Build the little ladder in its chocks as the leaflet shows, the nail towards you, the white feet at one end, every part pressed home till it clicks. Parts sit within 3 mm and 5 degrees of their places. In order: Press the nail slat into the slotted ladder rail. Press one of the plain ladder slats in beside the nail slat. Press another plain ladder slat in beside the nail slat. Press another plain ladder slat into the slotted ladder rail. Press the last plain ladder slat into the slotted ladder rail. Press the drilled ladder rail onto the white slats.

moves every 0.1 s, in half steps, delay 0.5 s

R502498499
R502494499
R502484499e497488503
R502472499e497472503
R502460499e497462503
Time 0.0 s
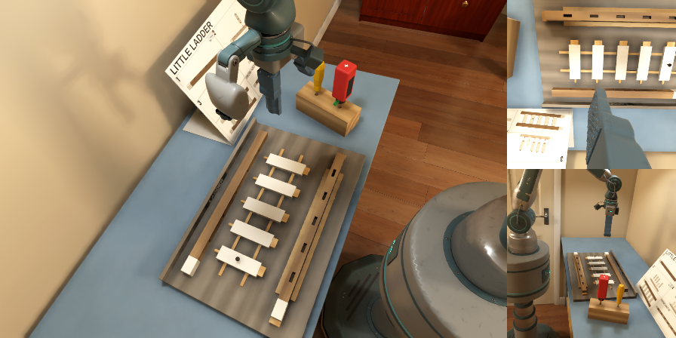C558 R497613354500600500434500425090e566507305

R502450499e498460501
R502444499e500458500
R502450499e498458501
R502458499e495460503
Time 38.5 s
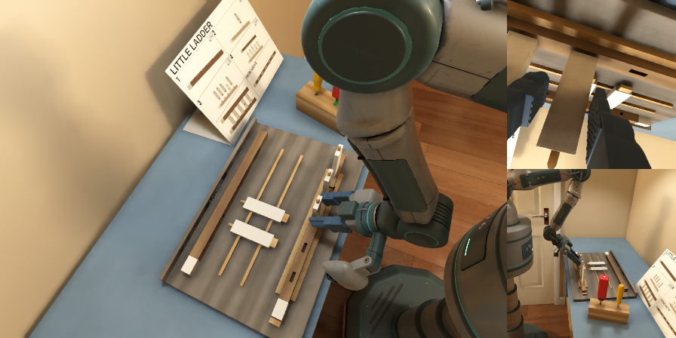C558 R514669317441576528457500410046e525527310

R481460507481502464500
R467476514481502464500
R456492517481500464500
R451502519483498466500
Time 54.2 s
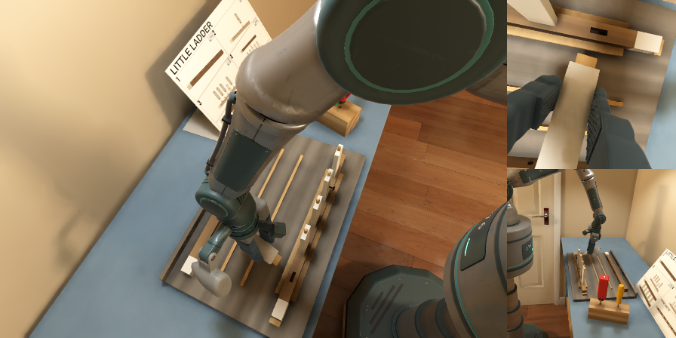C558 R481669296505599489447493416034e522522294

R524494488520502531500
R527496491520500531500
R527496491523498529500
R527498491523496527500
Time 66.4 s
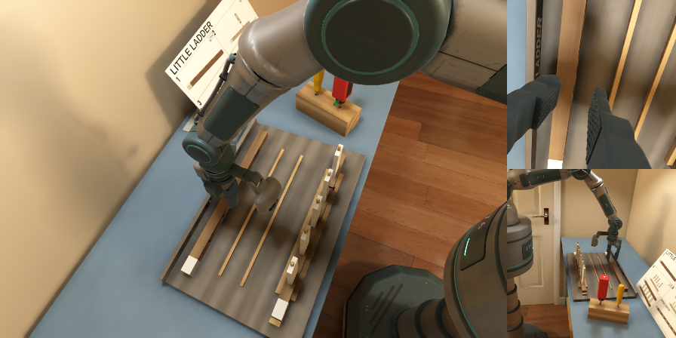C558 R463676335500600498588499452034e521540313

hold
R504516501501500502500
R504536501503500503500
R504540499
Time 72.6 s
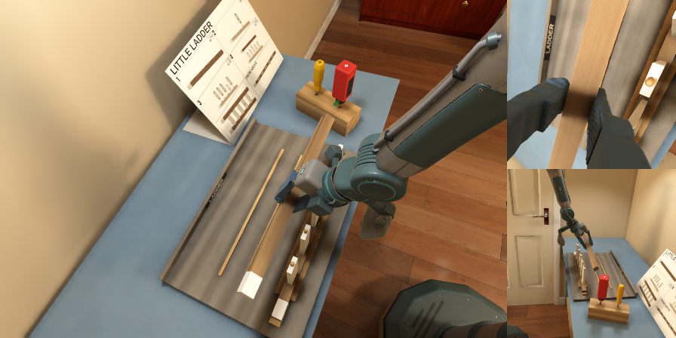C558 R501650318446582522572558462025e569510291

R516496496519500535500
R514496494520502533500
R514496494520502533500
R514496494520500533500
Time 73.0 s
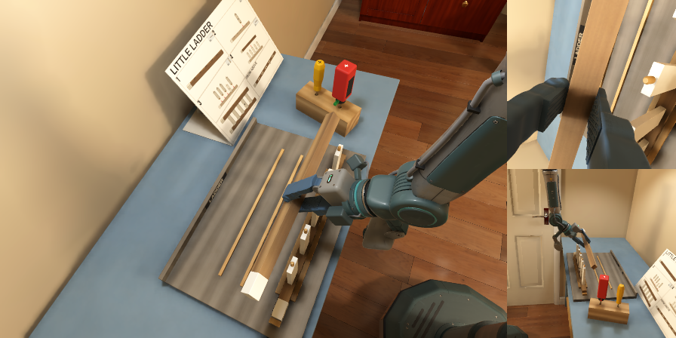C558 R503647317428563531555578469025e565515291

R516496496520500533500
R516498496520500533500
R512504495519500530500
R510512494514502525500
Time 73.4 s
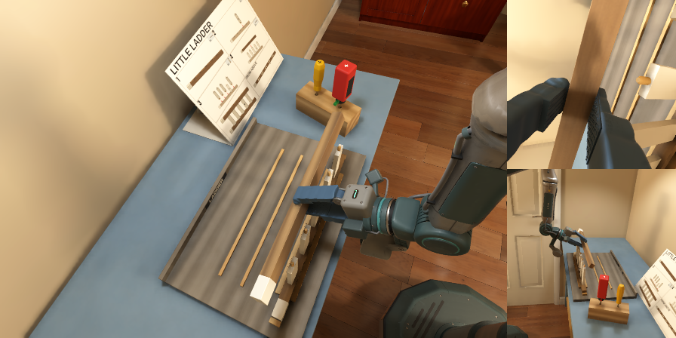C558 R506647316416538539533592481025e558530292

R509514496506502514500
R505512497502500507500
R504506501
hold
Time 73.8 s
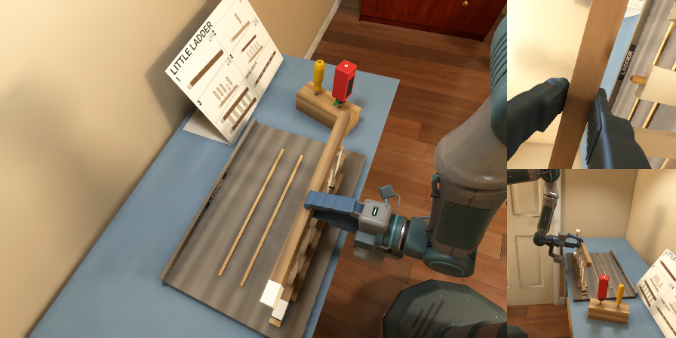C558 R508647315410512542510599495025e553549293

hold
hold
R502498499
R502502501
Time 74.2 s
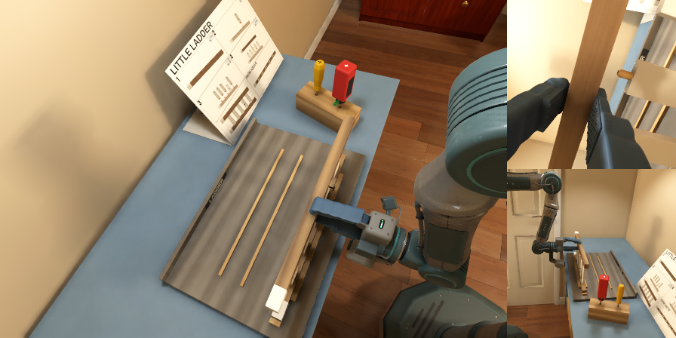C558 R509650314410501543500600499025e552558293

R502506501
R502508501
R504506501
R504506501
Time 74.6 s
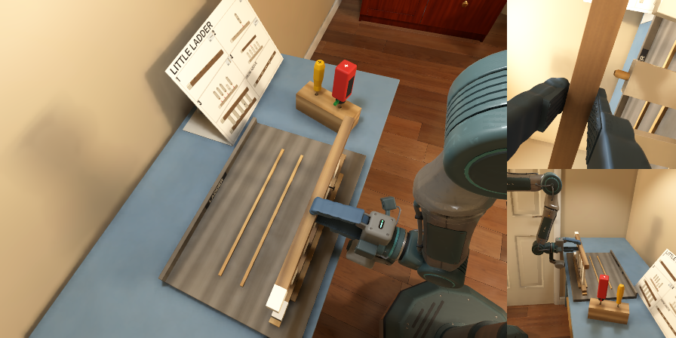C558 R509651314410501543501600499025e552558293

R502506501
R502508499
R504508499
R504508499
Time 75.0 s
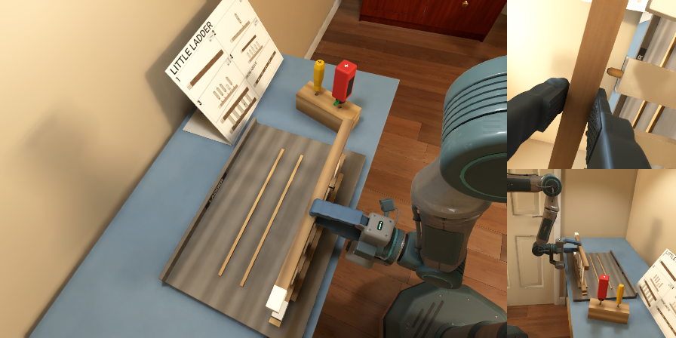C558 R509653315410501543501600499025e552560293

R502506501
R502506501
R502508499
R504508499
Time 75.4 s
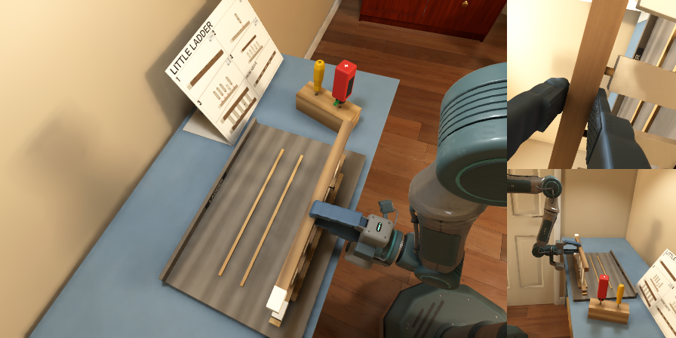C558 R509655315410501543501600499025e552563293

R504508499
R502504499
R502500499
R502498499
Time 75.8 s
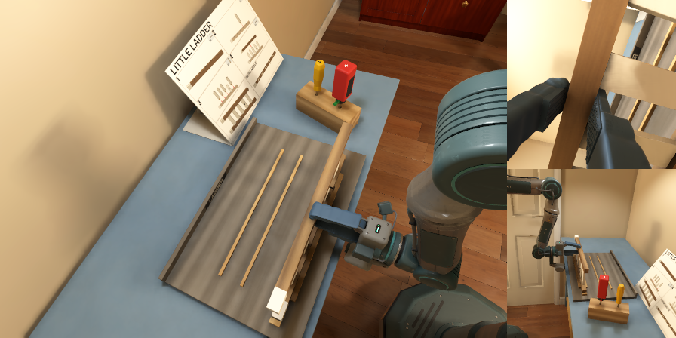C558 R509657315410500543500600500025e552565293

R502496499500500500500
hold
hold
hold
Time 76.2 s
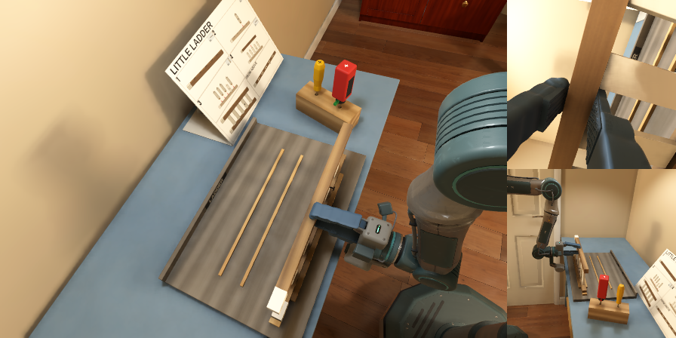C558 R509657315410500543500600500025e552565293

R504496499500500500519
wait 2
R502496501
hold
R502498501
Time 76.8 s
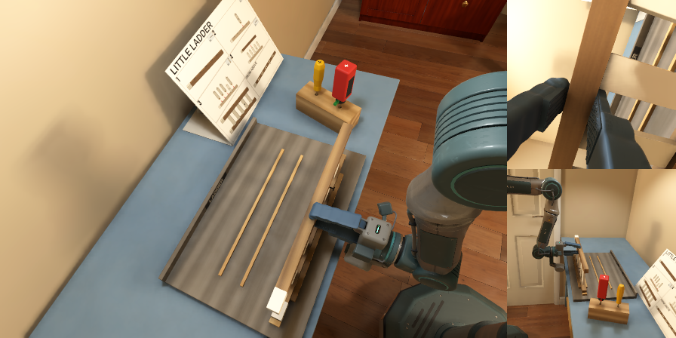C558 R509657315410501543500600499025e552565293

R504502501
R504504499
R507504498
R519502491
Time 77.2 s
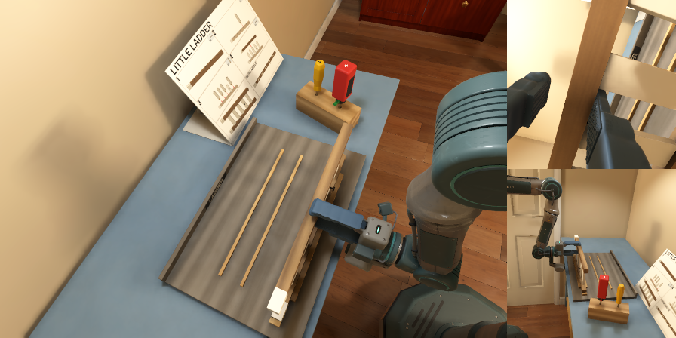C558 R509657315410501543501600499044e552564293

R536498483
R550496479499500498500
R552494477497500495500
R543490481494500486500
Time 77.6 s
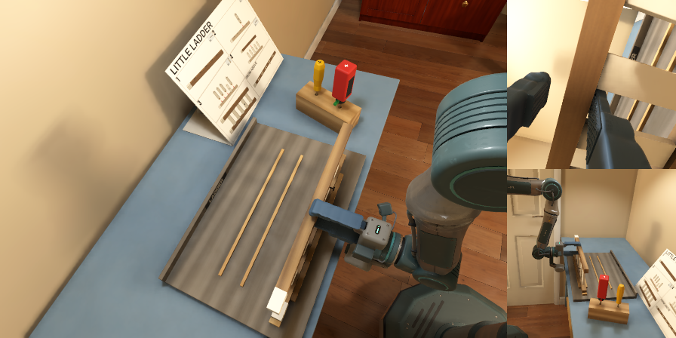C558 R509658315410501543500600500044e552566293

R531486486488500476500
R529484487487500473500
R529484487489500474500
R524488490491500481500
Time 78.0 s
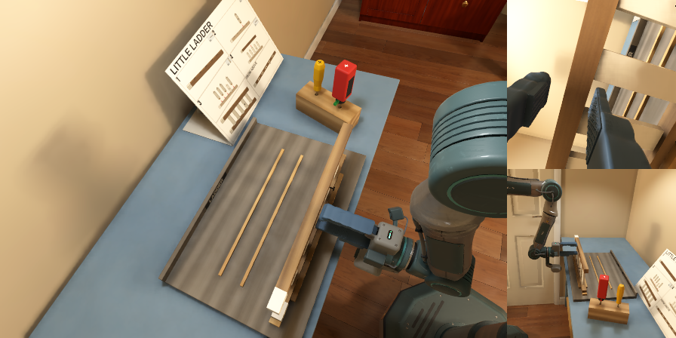C558 R517658311410503543502600499044e551567291

R516490494493500488500
R509494498496500493500
R504496499
hold
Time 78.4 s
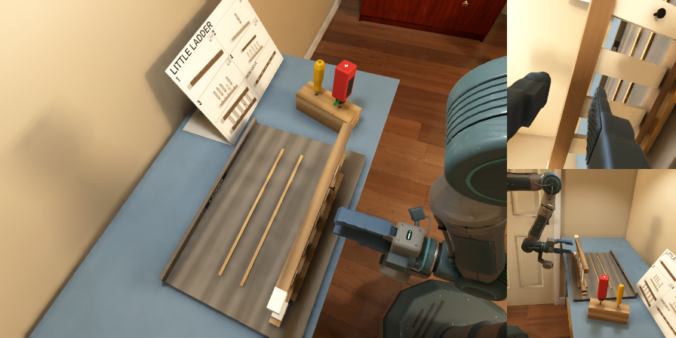C558 R524656307412521542519598491044e552552290

hold
hold
hold
hold
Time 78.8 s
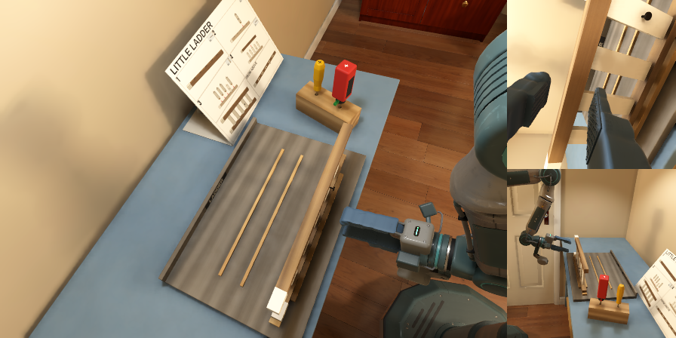C558 R527655306414531541528595487044e553546290

hold
hold
hold
hold
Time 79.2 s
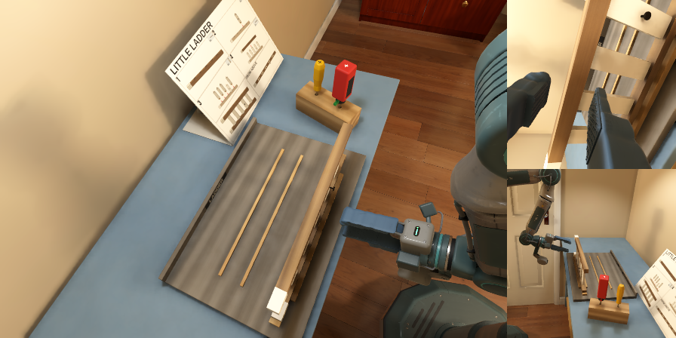C558 R527655306414531541528595487044e553547290

hold
hold
hold
hold
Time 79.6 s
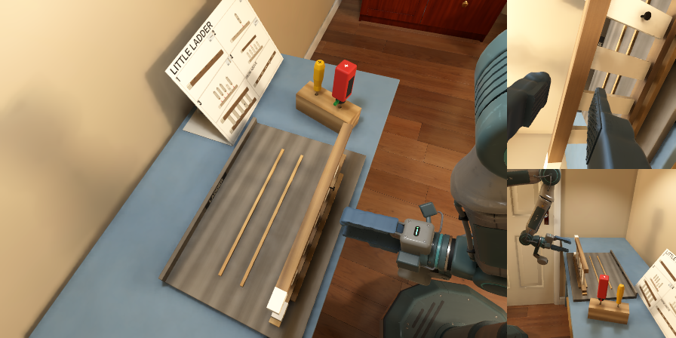C558 R527655306414531541528595487044e553547290

done
